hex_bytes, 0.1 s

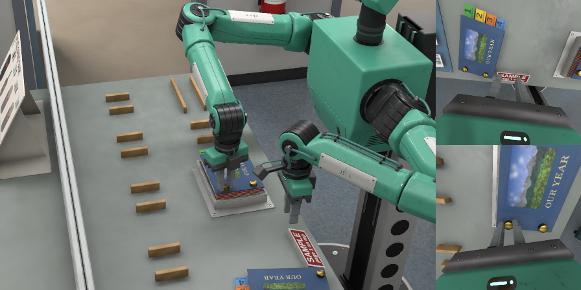R 51 1098 1415, 1 100 -1, 85 0 53, 19. L 201 1010 1198, 0 100 0, -20 0 98, 30. Base. Camera 1170, 2 57 82, 100 -3 0

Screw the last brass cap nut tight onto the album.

800800800800800800B19800800800800800800BAA800800800
